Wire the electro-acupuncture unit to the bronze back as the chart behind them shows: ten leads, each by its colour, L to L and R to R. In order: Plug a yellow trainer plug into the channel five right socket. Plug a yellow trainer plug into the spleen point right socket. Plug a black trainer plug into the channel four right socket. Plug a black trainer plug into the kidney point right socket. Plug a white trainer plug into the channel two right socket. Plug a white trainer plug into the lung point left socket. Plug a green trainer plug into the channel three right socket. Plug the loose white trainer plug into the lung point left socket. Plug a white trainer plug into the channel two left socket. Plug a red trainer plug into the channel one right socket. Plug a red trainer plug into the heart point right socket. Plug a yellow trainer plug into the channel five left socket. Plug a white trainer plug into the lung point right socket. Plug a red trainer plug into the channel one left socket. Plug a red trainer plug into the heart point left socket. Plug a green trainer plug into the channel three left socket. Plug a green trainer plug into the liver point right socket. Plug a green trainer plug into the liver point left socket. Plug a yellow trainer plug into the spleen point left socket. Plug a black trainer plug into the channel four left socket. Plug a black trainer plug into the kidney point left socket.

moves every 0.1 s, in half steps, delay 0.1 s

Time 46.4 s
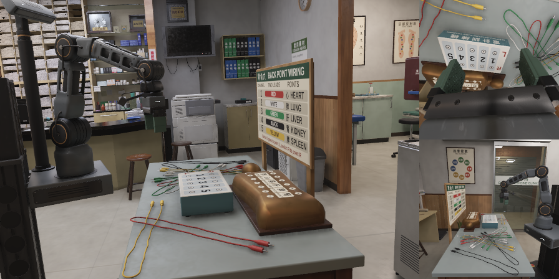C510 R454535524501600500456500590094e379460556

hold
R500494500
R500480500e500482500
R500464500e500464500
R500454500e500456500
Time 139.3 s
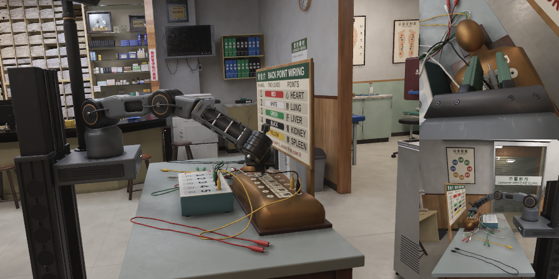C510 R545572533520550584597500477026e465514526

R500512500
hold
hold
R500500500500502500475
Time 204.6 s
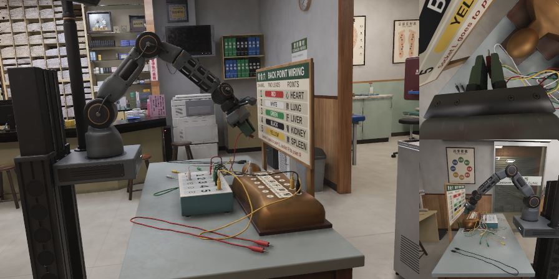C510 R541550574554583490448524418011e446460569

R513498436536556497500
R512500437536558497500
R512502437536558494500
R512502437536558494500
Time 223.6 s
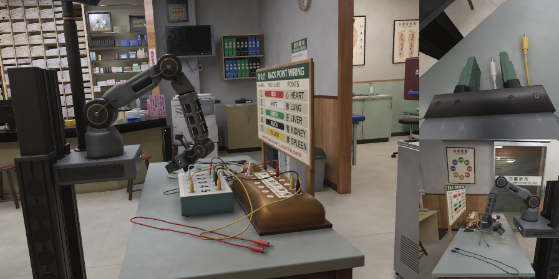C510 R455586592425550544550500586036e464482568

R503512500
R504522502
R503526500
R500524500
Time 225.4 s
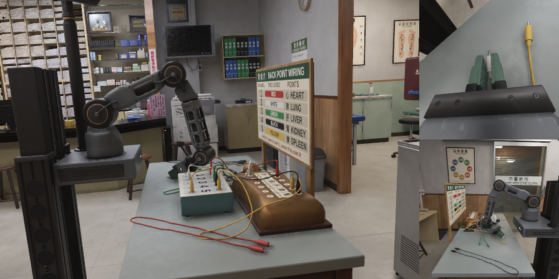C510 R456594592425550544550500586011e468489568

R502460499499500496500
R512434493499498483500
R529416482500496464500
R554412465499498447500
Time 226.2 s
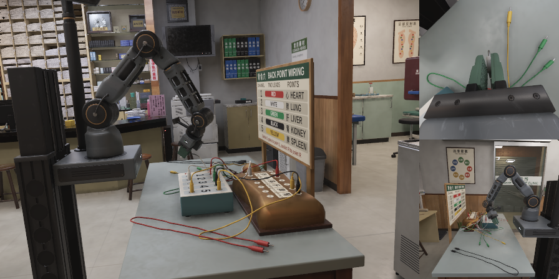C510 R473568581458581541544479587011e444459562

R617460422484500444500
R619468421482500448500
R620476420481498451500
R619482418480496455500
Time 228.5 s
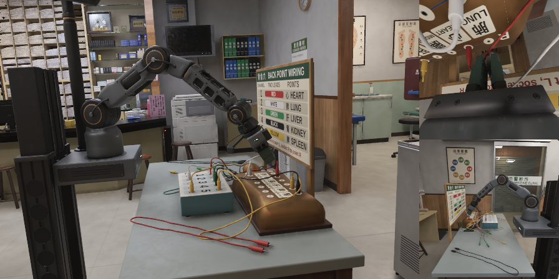C510 R551567526550587497507500600011e459476546

R497510502
R495520504
R498522504
R498518501
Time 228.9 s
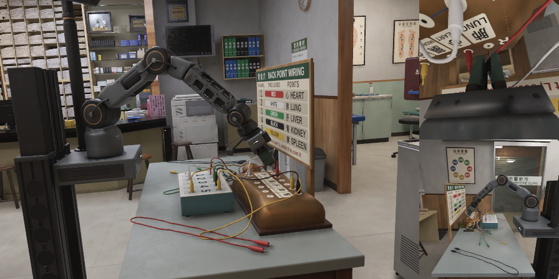C510 R551570527550587497507500600011e459477546

R500514500
R500514500
hold
hold
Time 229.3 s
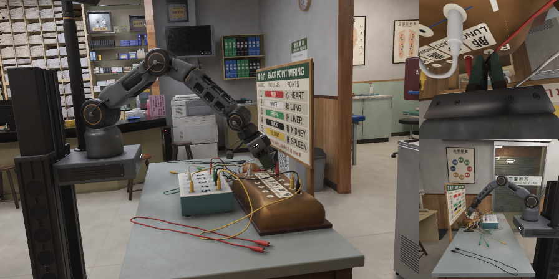C510 R551572527550586496507500600011e460479546

R500506500
hold
R500508500
R500518500
R500528500
R500532500
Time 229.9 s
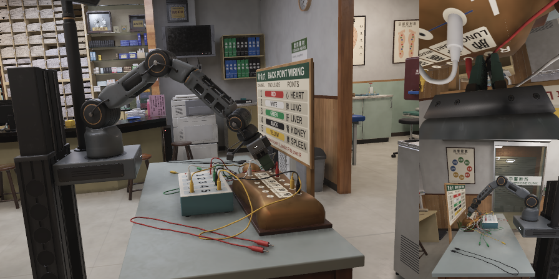C510 R551574527551586496507500600011e461479546

R497536500
R497530500
R497524500
R497512500
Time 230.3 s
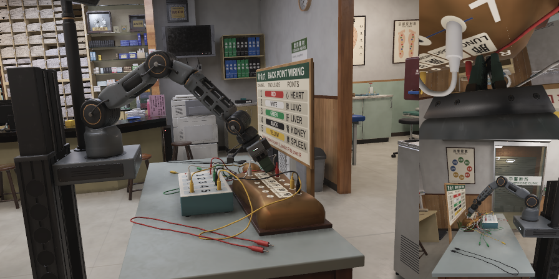C510 R551575527553585496507500600011e461481545

R497500500
R497496500
hold
hold
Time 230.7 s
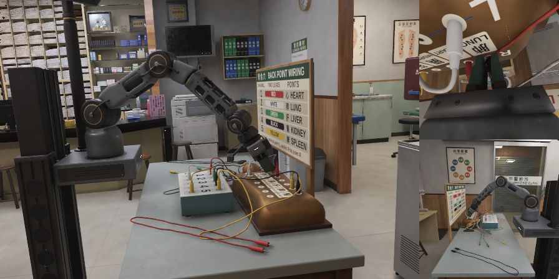C510 R551575527550586497507500600011e461480545

R500500500
R500502500500500500510
R500502500500500500506
hold
hold
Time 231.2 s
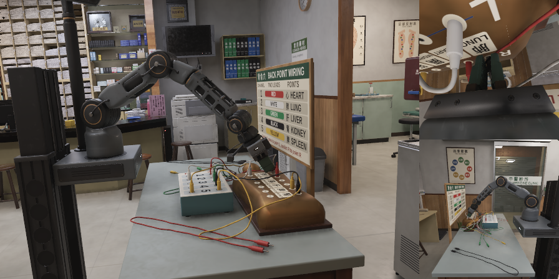C510 R551575527550586497507500600011e461480545

hold
hold
hold
hold
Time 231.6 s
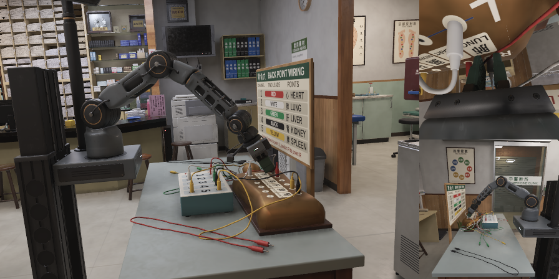C510 R551575527550586497507500600017e461480545

hold
R500494500
R500486500500500500492
R500488500500500500492
R500496500500500500484
hold
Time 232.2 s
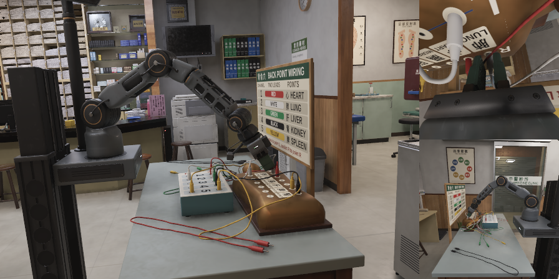C510 R551573527550586497507500600017e461479546

hold
hold
hold
hold
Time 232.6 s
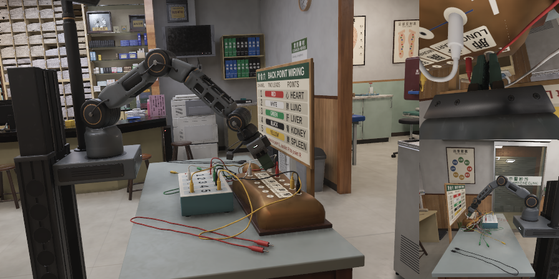C510 R551573527550586497507500600006e460479546

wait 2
R502512499
R502520499
R500532500
R500540500
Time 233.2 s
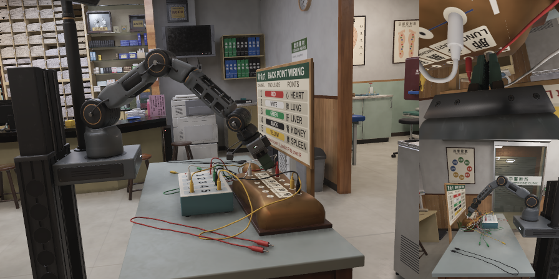C510 R551573527551586497507500600006e460479545

R500542500
hold
hold
R498540501
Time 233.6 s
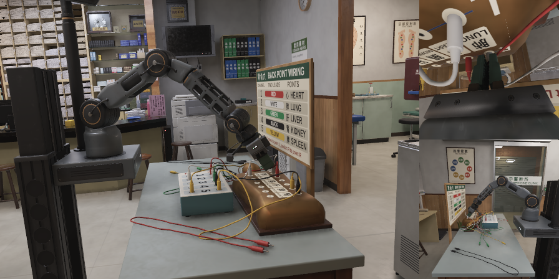C510 R551573527554584496507500600006e461479545

R498532501
R498522501
hold
R500520500
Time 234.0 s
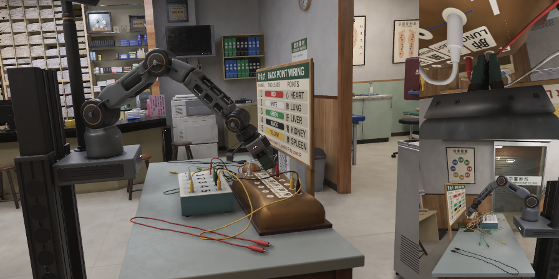C510 R551573527552585496507500600006e460479546

hold
hold
R500510500
R500500500
R500498500
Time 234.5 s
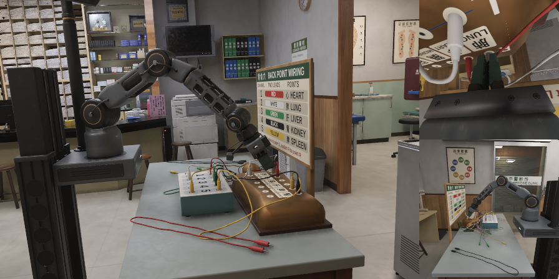C510 R551573527551586496507500600006e460479546

hold
hold
R503488500
R501478502
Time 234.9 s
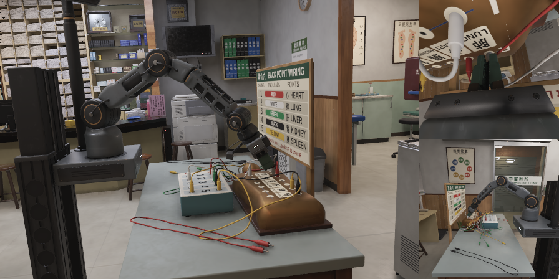C510 R550573527550587497507500600006e460479546

R503468500
R503466500
R500480500
hold
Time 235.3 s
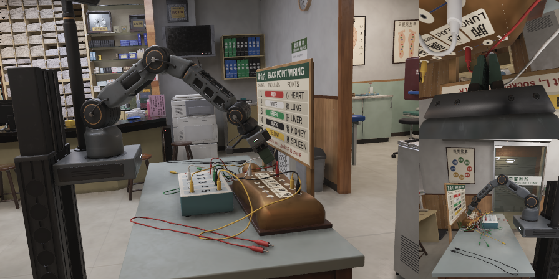C510 R551567527550586496507500600006e459476546

hold
hold
R501512502
R505520506
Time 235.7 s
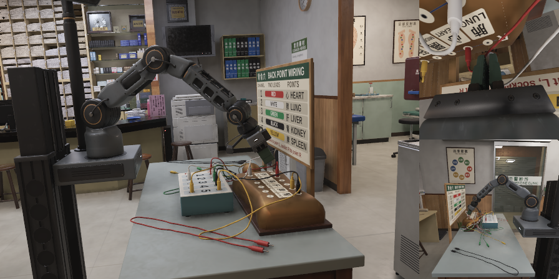C510 R551568527550586497507500600006e459476546

R512514516
R517506525
R524506530
R521506527
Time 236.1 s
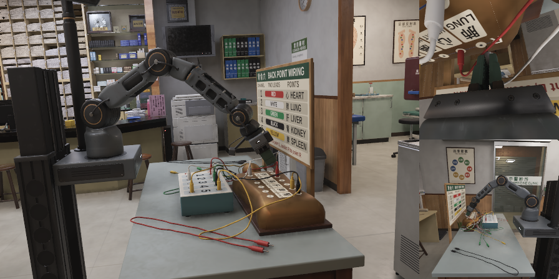C510 R554570530550586496508500600006e460478547

R503504508
R487504487
R479504473
R475506469
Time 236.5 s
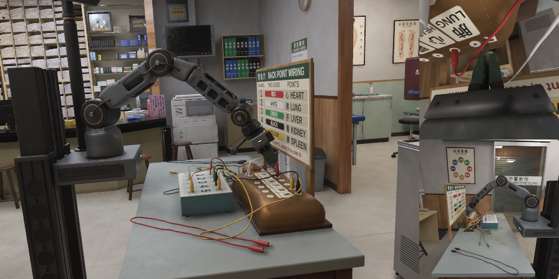C510 R554569531551586497507500600006e461479548

R475506469
R475506469
R475506469
R475506469
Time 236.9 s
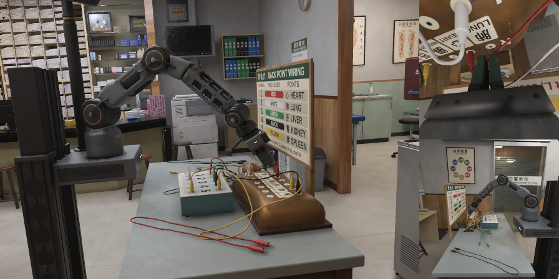C510 R549569525551586497507499600006e459477545

R481506476
hold
R505502506
R516502520
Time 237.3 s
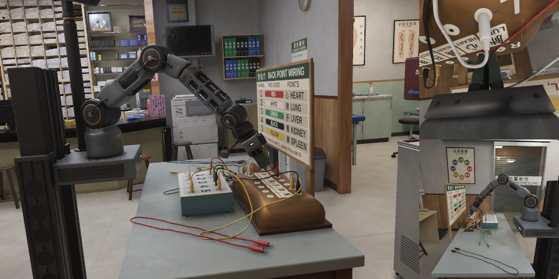C510 R546570522550586497507499600005e457475543

R523504525
R521506524
R512514516
R506522508
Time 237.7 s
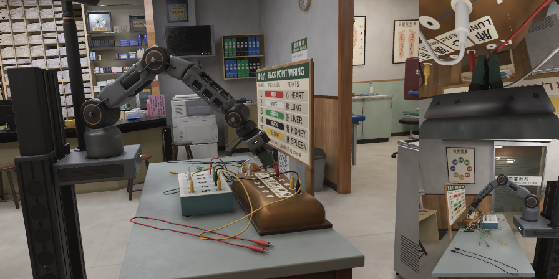C510 R550569526551586496508500600005e459477545

R501524504
hold
hold
hold
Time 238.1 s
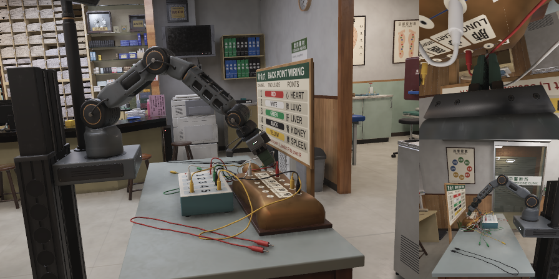C510 R551570527552585496507500600005e459477546

R500512500
R500500500
R500490500
R500484500
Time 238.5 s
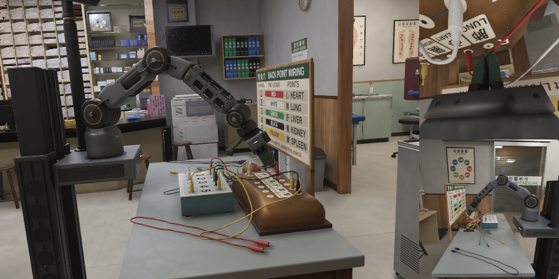C510 R551569527550586497507500600005e459477546

R500484500
hold
hold
hold
R493506491
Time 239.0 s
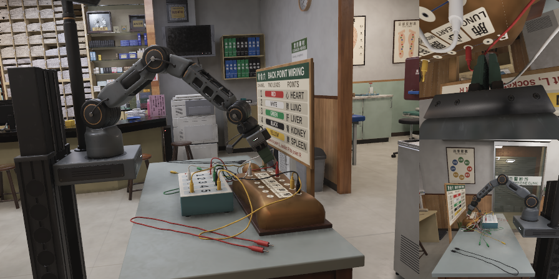C510 R551567527550587497507500600005e458476546

R489512486
R498514494
R510514510
R519510524
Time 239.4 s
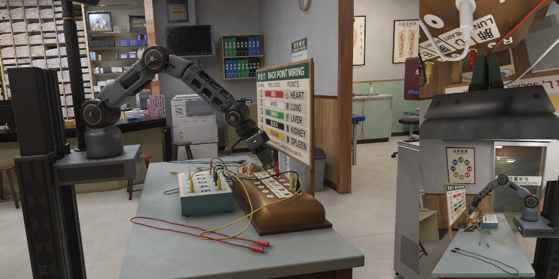C510 R549569525550586497507500600005e458476545

R521506529
R523508533
R521508529
R510504515501500502500
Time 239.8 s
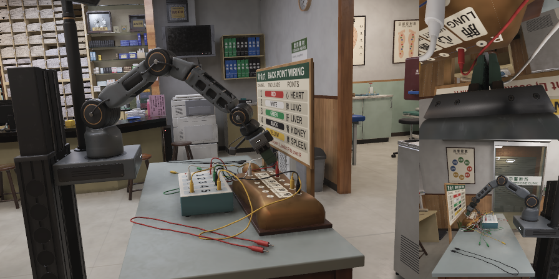C510 R554569530551586496508500600005e461479548

R496504498
R485502484
R479502476
R479508476
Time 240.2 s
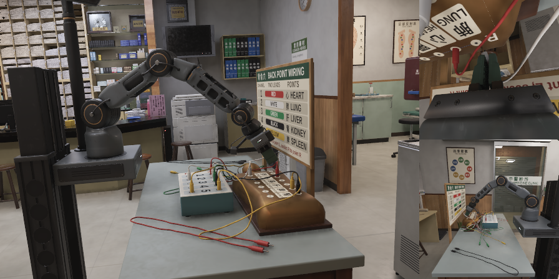C510 R554569531551586496508500600005e461478548

R485512481
R491516489
R498514497
R500510500
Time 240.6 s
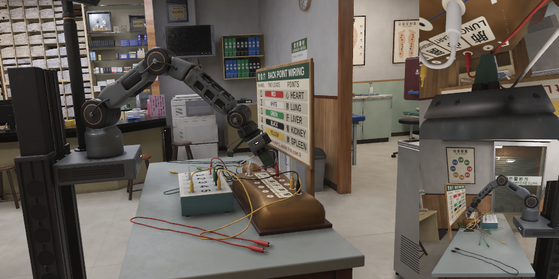C510 R551571527550586496508500600000e460478546

hold
hold
hold
R500510500
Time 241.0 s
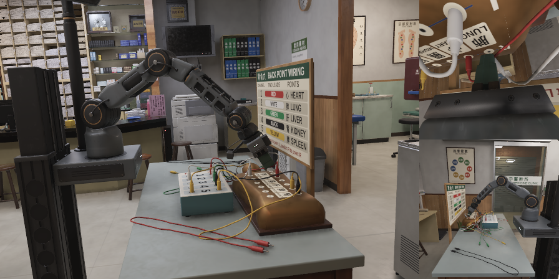C510 R551572527550587496508500600000e460479546

R498520501
R497524500
R498520501
R500512500
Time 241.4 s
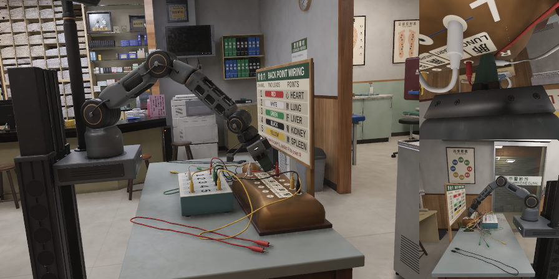C510 R551576527550587496508500600000e461480545

R500504500
R500492500
R500480500
R500480500
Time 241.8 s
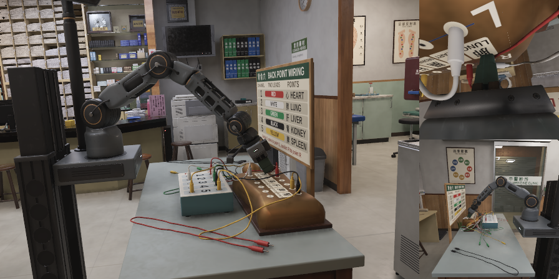C510 R550576527550587496508500600000e461480545

hold
hold
hold
R500506500
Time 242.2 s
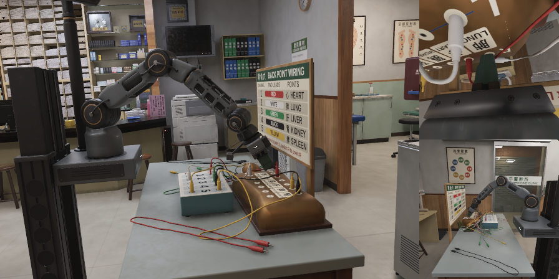C510 R550574527550587496508500600000e460479546

R500514500
R500520500
R500520500
R500514500
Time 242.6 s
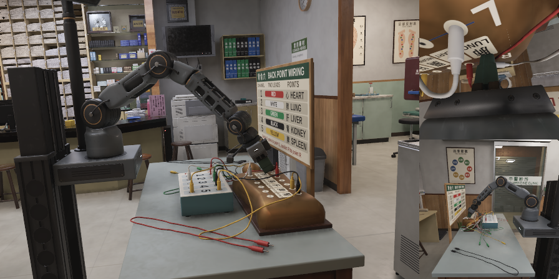C510 R550576527550587496508500600000e461481545

hold
hold
hold
R501500502
R501490502
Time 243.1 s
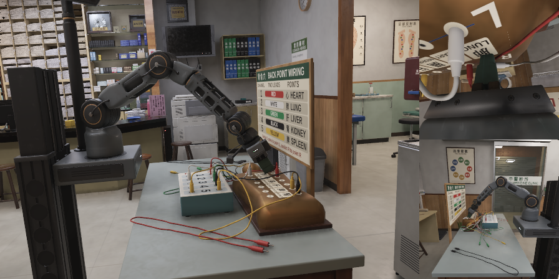C510 R550576527550586496508500600000e461481545

R500488500
hold
hold
hold
hold
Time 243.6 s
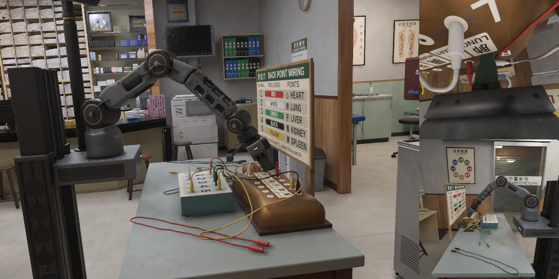C510 R550575527550587496508500600000e461480545

hold
R501498502
hold
R500498500
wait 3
R500496500
